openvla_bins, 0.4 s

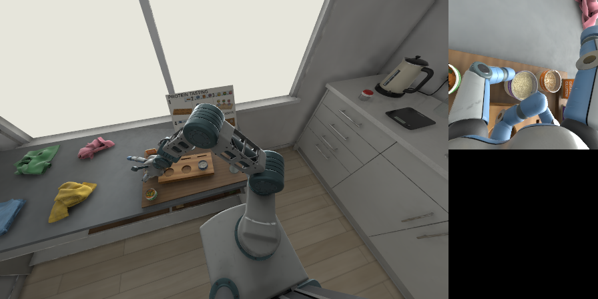R -399 114 804, -62 32 72, 29 -76 59, 46, tips 0 -33 156, 116 0 144, 0 32 159, 23 0 98. Base. Camera 765, 0 -61 -79

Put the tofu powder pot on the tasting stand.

183 112 111 128 132 133 49 128 128 128 128 128 128 128 128 128 128 128 128 128 128 128
